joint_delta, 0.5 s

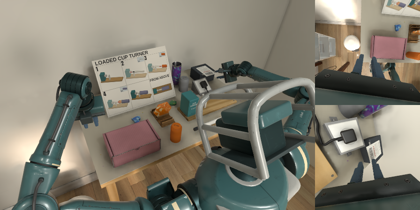R joints 125 67 -124 87 -100 39 -61, 630 -453 116, 80 -3 -59, 59 -3 81, 26. L joints 150 63 -111 100 114 -102 27, 407 328 254, 30 -6 -95, -18 -98 1, 24. Torso joints 248. Base. Camera -144 355 756, 68 -35 -64, -46 -89 0

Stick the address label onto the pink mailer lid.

R483499501482507469465500 L500500500500500500500500 B500500500
